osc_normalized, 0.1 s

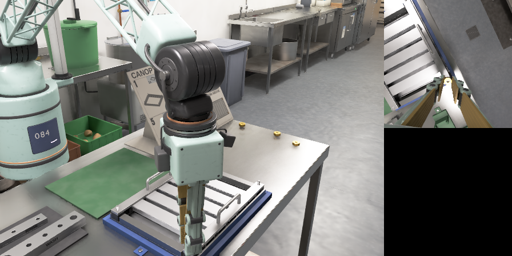R 1024 -211 942, 0 0 -100, 82 -58 0, 24. Base. Camera 1357 -640 1422, -56 73 -41, 79 61 0

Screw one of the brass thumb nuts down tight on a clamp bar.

[0.001, 0.000, 0.004, 0.000, 0.000, -0.242, 0.84, 0.000, 0.000, 0.000]
